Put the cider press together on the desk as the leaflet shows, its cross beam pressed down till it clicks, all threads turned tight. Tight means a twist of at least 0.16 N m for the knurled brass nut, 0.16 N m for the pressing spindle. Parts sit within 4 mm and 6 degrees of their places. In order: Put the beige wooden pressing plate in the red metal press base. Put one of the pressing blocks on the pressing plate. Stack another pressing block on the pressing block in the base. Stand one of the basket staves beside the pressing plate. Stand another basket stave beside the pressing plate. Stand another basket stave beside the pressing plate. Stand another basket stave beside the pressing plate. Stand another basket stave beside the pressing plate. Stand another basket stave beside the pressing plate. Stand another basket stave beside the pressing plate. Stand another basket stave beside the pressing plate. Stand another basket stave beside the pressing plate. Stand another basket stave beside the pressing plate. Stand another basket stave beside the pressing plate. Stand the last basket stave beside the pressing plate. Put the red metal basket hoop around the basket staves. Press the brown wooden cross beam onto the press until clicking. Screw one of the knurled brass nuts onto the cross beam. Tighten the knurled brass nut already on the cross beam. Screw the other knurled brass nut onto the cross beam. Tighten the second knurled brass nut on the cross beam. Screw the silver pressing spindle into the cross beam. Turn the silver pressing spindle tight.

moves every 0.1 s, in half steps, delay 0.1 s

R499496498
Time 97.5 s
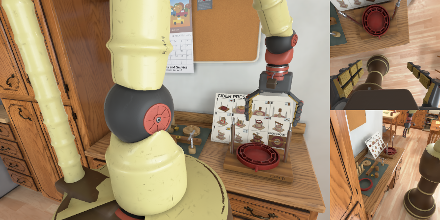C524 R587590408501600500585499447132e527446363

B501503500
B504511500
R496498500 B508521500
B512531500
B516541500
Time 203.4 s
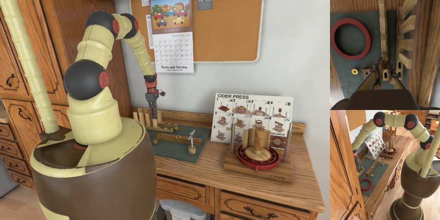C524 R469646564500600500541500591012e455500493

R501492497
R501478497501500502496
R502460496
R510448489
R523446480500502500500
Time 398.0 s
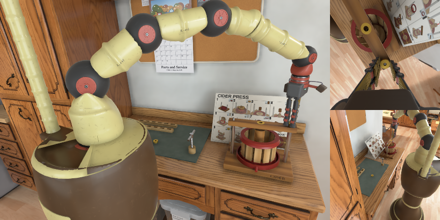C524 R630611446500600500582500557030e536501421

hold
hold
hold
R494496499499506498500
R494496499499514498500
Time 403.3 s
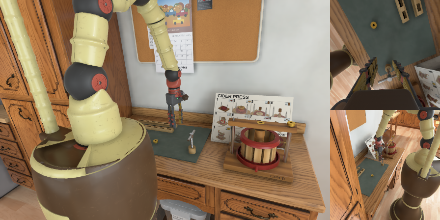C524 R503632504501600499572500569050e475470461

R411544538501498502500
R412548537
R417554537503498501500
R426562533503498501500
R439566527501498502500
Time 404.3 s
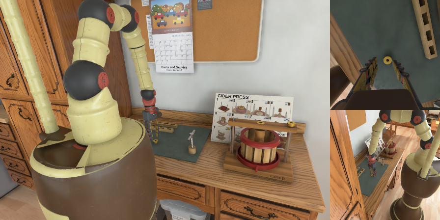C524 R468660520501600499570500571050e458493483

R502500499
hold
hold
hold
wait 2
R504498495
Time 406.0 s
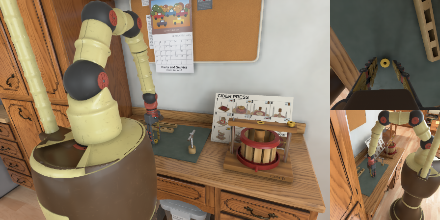C524 R470665521500600500570500571050e459499485

hold
hold
R501496497501500502470
hold
hold
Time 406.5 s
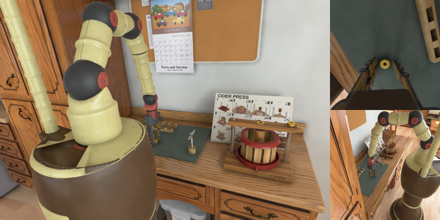C524 R470667521500600500570500571050e460500485

hold
hold
hold
hold
hold
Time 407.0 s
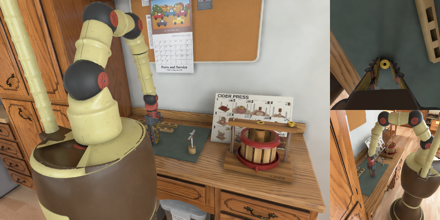C524 R470667522500600500570500571030e460500485

hold
hold
R501492497
R501478497
R504460495
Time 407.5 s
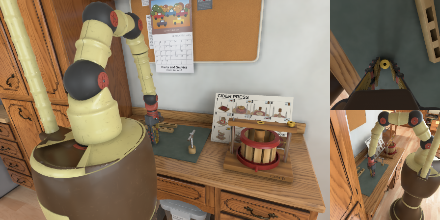C524 R470667521500600500570500571030e460500485

R517446489500496500500
R535442480500492500500
R557442470500486500500
R575444461500482500500
R584448458500480500500
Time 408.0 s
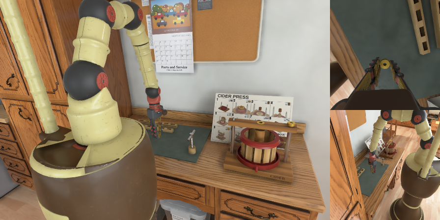C524 R477655518500600501566499575030e464489479

R586448457499480498500
R586448457499478498500
R584448458499478498500
R586448457499478498500
R587448458499478498500
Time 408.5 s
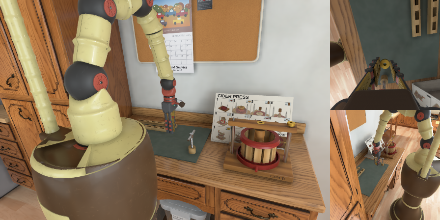C524 R499642507500600501550499586030e476478466

R586448457498478501500
R586448457500478500500
R589448457499480498500
R586448457499480498500
R586448457499478498500
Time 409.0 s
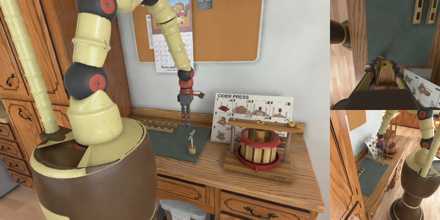C524 R522629496500600501533499595030e486470453

R587448458499478498500
R586448459499478498500
R586448459499478498500
R584448458500478500500
R586448459500478500500
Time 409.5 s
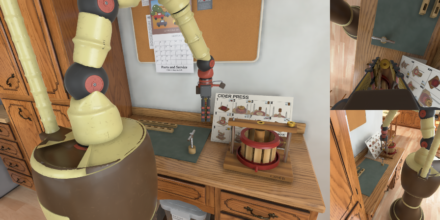C524 R545616485500600501513499599030e493465442

R586448459499480498500
R583452459499480498500
R573458462499482498500
R562468470501484497500
R544488479499488498500
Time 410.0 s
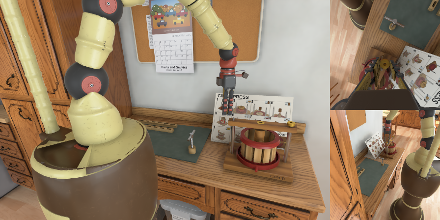C524 R568604474499600500494500600030e500464434

R528506484
R512514492499498498500
R501514497
R497508499
R496502498
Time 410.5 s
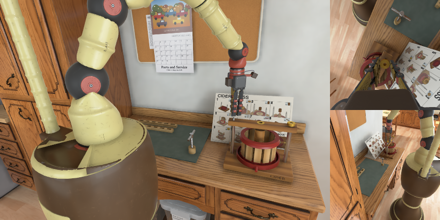C524 R575605471500600500489500599030e505467433

hold
hold
hold
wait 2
R494496502
R492496503
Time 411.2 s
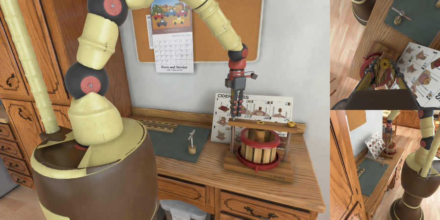C524 R575606470500600500489500599030e505467433

hold
hold
hold
hold
R496500500
R496502500503500501500
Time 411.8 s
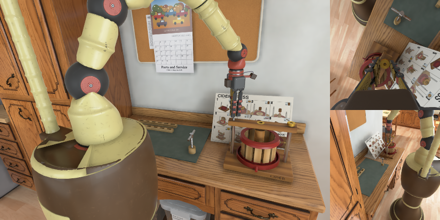C524 R575606471500600500489500599030e505467433

R496506500
R497508499
R497508499
R497508499
R497508499
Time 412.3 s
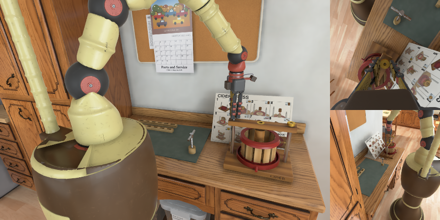C524 R575609471500600501489499599030e506469434

R496508498
R497490499
R494486499
hold
hold
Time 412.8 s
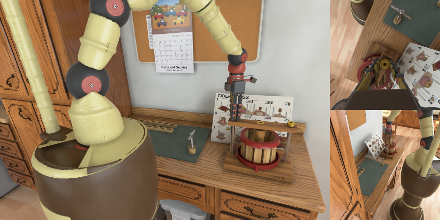C524 R575610471500600501489499599030e506469434

hold
hold
R498494501
R500490500
R499488498
